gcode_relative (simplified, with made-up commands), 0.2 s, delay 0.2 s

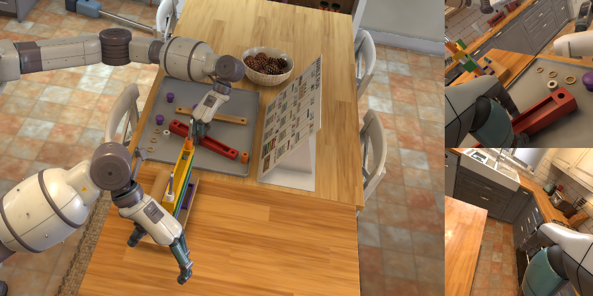R 777 -553 288, 0 0 -100, 87 -50 0, 119, tips 21 -14 152, 30 130 154, 6 130 155. L 851 183 30, 0 0 -100, 45 89 0, 13, tips 22 -37 152, 23 -85 154, 9 -55 79. Base. Camera 816 -1384 1345, 6 75 -65, 99 3 12

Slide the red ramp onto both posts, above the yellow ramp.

T2 G91 G1 X0.1 Y-0.1 Z-0.8 A0.0 B0.0 C0.0 S0.0
T2 M100 (thumb) 0.0 4.7 1.2
T2 M100 (index) -0.4 -3.7 1.4
